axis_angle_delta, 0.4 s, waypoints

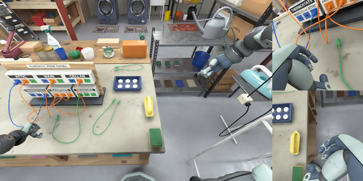R 461 -332 351, -19 80 -57, 59 -37 -72, 20, tips 14 17 91, 14 62 92, 5 37 62, -8 34 55. L 445 467 60, 16 -25 -96, -83 -56 1, 19, tips 14 -17 90, 14 -62 92, 6 -36 63, -8 -34 55. Base. Head -8 49. Camera 132 -11 676, 65 -10 -75, -15 -99 0

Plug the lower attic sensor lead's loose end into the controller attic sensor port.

right position: 0.0 0.0 0.0; gripper: 2.0; thumb: 0.0 0.0 0.0; index: 0.0 0.0 0.0; middle: 0.0 0.0 0.0; ring: 0.0 0.0 0.1
left position: 5.8 -6.2 -1.7; rotation: -0.19 -0.09 0.98 24.8; gripper: 1.9; thumb: 0.0 0.0 0.0; index: 0.0 0.0 0.0; middle: 0.0 0.0 -0.1; ring: 0.0 0.0 0.0
base: 0.0 0.0 0.0
